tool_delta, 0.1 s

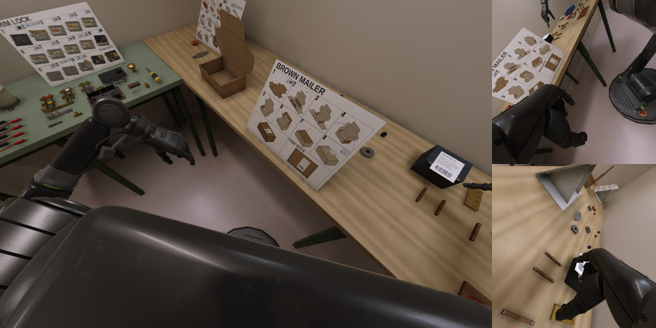R 717 468 153, 21 96 16, -63 0 78, 72, tips 16 -12 123, 15 106 124, 7 43 74, -10 40 66, -21 39 60. L -220 471 284, -1 100 0, -100 -1 6, 40, tips 15 -9 124, 15 -85 125, 7 -43 74, -10 -40 66, -21 -39 59. Base. Head 14 59. Camera 594, 0 86 51, 100 0 0

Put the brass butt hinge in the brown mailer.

R501500499500500500499t500500500i500500500m500500500r500500500l500500499 L500501500500500500501t500500500i500500500m500500500r500500500l500500500 B491461525 E500500
